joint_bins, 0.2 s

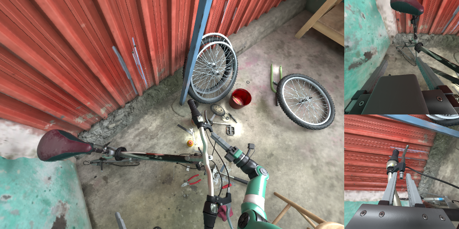R joints 62 -10 71 -92 79 -30, 309 -273 637, 94 33 -12, -10 -8 -99, 24. L joints 25 -54 135 -2 -31 2, 163 279 674, 68 33 -66, 44 -90 0, 80. Torso joints 196. Base. Camera 251 -23 1326, 33 -15 -93, -41 -91 0

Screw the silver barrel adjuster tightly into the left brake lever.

104 107 181 87 90 99 77 128 128 128 128 128 127 255 128 128 128 128
